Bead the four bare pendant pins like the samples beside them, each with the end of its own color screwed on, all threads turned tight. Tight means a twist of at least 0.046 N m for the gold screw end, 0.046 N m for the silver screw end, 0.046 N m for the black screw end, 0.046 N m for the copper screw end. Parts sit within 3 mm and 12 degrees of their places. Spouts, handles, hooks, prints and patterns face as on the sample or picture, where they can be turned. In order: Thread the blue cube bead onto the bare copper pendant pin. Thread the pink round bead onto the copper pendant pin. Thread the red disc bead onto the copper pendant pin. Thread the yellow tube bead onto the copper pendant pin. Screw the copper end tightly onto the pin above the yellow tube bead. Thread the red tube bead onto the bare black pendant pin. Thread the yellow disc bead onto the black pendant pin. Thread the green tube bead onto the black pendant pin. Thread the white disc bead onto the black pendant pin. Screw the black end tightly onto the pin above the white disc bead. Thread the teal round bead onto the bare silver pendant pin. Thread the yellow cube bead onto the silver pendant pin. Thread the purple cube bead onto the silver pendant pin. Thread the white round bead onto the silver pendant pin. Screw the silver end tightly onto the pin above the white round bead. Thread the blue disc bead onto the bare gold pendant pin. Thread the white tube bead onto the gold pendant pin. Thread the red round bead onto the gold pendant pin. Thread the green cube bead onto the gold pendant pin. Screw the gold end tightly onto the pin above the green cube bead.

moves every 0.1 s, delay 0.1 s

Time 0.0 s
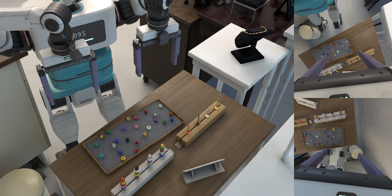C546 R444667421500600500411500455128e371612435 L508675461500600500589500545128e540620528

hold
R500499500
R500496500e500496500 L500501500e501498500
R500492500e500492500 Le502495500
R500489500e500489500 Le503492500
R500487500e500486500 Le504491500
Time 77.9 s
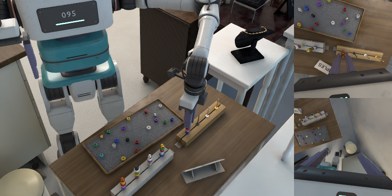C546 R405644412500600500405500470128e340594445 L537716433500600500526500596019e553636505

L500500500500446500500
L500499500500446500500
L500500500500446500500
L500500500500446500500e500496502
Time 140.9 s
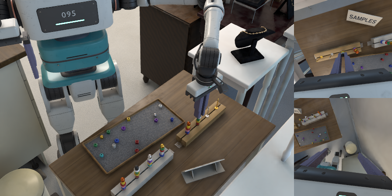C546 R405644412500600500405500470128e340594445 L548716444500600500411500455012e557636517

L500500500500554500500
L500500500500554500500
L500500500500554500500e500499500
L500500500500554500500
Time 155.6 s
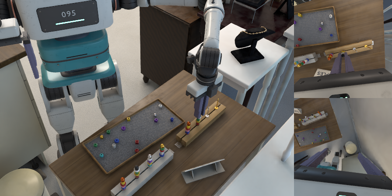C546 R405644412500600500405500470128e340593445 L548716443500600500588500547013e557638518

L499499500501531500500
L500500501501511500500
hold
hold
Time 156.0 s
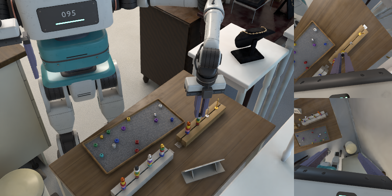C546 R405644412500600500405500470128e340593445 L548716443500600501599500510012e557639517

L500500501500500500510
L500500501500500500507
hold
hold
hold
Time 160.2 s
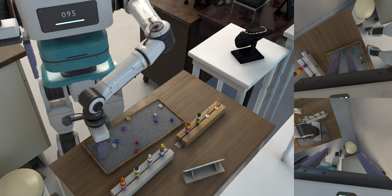C546 R405644412500600500405500470128e340594445 L458730412500600500457500590024e510642463

hold
L501502499
L501505499
L500509500
L500511500
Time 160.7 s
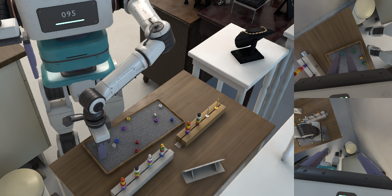C546 R405644412500600500405500470128e340594445 L459732411500600500457500590024e510643462

L500509500
L500506500
hold
hold
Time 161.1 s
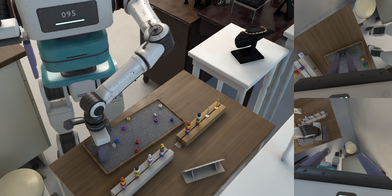C546 R405644412500600500405500470128e340594445 L459736411500600500457500590024e509645462

L500500500500500500485
hold
hold
hold
hold
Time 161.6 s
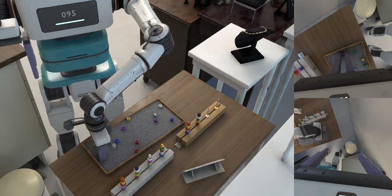C546 R405644412500600500405500470128e340594445 L459736411500600500457500590014e509645462

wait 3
L500494500
L501486501
L508476504500496500500
L518470507500492500500
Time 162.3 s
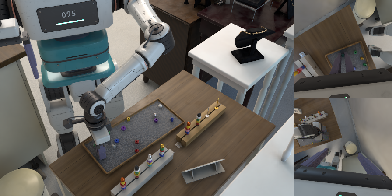C546 R405644412500600500405500470128e340594445 L459731412500600500456500590014e512641463

L530471512501488500500
L540476517501486500500e535481521
L545481519501485500500e537482526
L546484520501484500500
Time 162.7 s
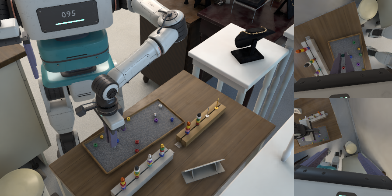C546 R405644412500600500405500470128e340594445 L474719418500600499440500580014e527633473

L547487520501484500500
L547489520501484500500
L548491520501484500500
L548492520500484499500
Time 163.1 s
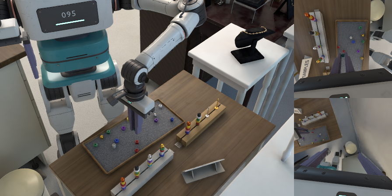C546 R405644412500600500405500470128e340594445 L495714427499600500422499562014e542630488

L548493520500484499500
L548494520501485499500e520498534
L548495520501485500500e518499535
L548496520500484500500e516503535
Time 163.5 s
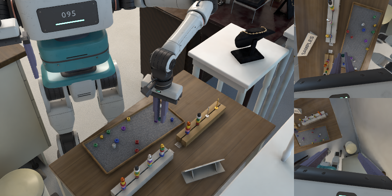C546 R405644412500600500405500470128e340594445 L516710436500600499409500542014e551630504

L548498521500484499500e514504536
L548498520500484499500e511505533
L549499520501484500500e509507531
L548502520501485500500e507507528
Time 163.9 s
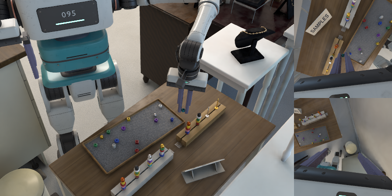C546 R405644412500600500405500470128e340594445 L538709445499600499402500518014e557633520

L544505518500485499500e505507524
L539507516500485499500e503506518
L526508511500487499500
L513508506500491499500
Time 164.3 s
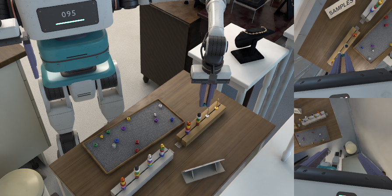C546 R405644412500600500405500470128e340594445 L556712453499600499400499494014e558635529

L506506502501495499500
hold
L499500499500500500500
hold
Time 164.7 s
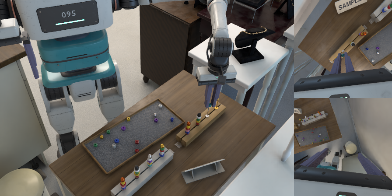C546 R405644412500600500405500470128e340594445 L559714454500600500401500488014e558636528

hold
hold
L500501500
L500503500
L500505500
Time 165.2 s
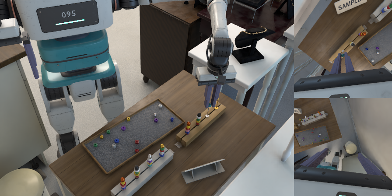C546 R405644412500600500405500470128e340594445 L558714454500600500401500488014e558636528

L500507500
L500509500
L500512500
L500513500
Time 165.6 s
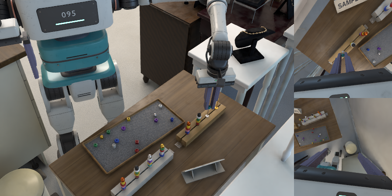C546 R405644412500600500405500470128e340594445 L558718454500600500401500488014e558637528

L500512500
L500512500
L500513500
L500513500
